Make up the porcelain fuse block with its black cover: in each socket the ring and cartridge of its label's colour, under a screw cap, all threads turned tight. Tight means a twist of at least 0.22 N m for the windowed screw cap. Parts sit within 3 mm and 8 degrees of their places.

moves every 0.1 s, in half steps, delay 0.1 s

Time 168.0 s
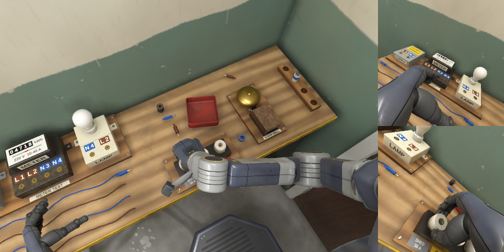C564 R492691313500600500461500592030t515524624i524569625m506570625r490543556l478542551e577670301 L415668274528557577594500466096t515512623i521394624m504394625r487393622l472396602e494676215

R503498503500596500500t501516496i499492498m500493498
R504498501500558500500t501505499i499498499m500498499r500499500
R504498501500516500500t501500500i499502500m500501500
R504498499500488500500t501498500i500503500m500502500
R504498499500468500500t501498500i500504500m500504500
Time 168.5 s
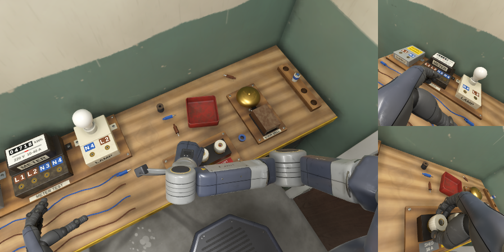C564 R491691313500600500513500599034t515522624i524570625m506571625r490542556l478542551e561665300 L415668274528557577594500466096t515512623i521394624m504394625r487393622l472396602e494676215

R504500501500438500500t500498500i500504500m500504500e555514512
R504500501500410500500t500498500m500502500
R504500499500400500500
R503498497500398500500e584518489
R503498497500396500500i500501500r500499502l500499502
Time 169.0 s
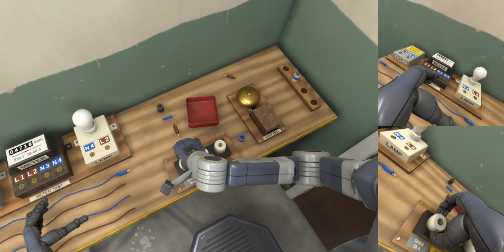C564 R492691313500600500445500584040t515519624i524574625m506574625r490542556l478542551e577669301 L415668274528557577594500466096t515512623i521394624m504394625r487393622l472396602e494676215

R502498498500396502500r500499503l500499503e557498510
R500500500500398502500m500501500r500499507l501498506
R502500502502398502500r500499506l500499504
R502500500500398500500
R504500501500398500500r500499503l500500502
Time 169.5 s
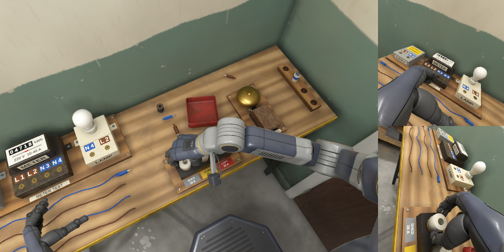C564 R492691313500600501400500503041t515519624i524575625m506575625r490540563l478540556e590667307 L415668274528557577594500466096t515512623i521394624m504394625r487393622l472396602e494676215

R502498500498396500500r500500502
R502498500498396500500r500500502
R500498498500396500500l501500501
R500498498500398500500r500500501
R500498498500398500500l500500501
